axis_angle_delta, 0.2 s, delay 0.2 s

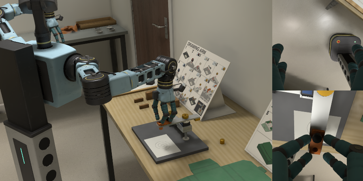R 192 -519 143, -8 3 -100, -37 -93 0, 20, tips 19 -18 131, 19 18 131, -19 18 131, -19 -18 131. L 406 427 290, 0 0 -100, 0 -100 0, 112, tips 19 66 131, 19 -66 131, -19 -66 131, -19 66 131. Base. Camera -816 -1293 830, 68 61 -40, 64 -76 -8

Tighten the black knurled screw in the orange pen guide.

right position: 0.2 -1.7 0.0; rotation: 0.00 0.00 1.00 57.0; thumb: 0.0 0.0 0.0; index: 0.0 0.0 0.0; middle: 0.0 0.0 0.0; ring: 0.0 0.0 0.0
left position: 0.0 0.0 0.0; rotation: -0.98 0.18 -0.02 0.1
base: 0.0 0.0 0.0
